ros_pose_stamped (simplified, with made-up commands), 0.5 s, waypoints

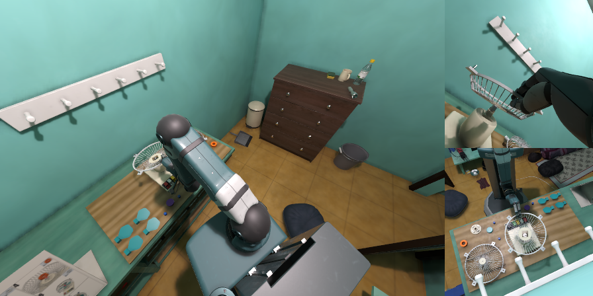R 579 155 982, 79 22 -57, 55 14 82, 0, tips 15 40 124, 21 53 126, 4 53 125. Base. Camera 5 131 1666, 54 -35 -77, -54 -84 0
pose: {position: {x: 0.5793, y: 0.1549, z: 0.9823}, orientation: {x: 0.540, y: 0.702, z: 0.369, w: 0.280}}
gripper: {position: 0.0000}
thumb: {thumb_x: 0.0154, thumb_y: 0.0398, thumb_z: 0.1237}
index: {index_x: 0.0205, index_y: 0.0530, index_z: 0.1258}
middle: {middle_x: 0.0035, middle_y: 0.0534, middle_z: 0.1247}
base: {forward: 0.0000, left: 0.0000, turn_left: 0.000}

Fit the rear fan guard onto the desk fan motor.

pose: {position: {x: 0.5734, y: 0.1541, z: 0.9398}, orientation: {x: 0.558, y: 0.727, z: 0.318, w: 0.243}}
thumb: {thumb_x: 0.0194, thumb_y: 0.0534, thumb_z: 0.1187}
index: {index_x: 0.0201, index_y: 0.0427, index_z: 0.1213}
middle: {middle_x: 0.0046, middle_y: 0.0478, middle_z: 0.1218}
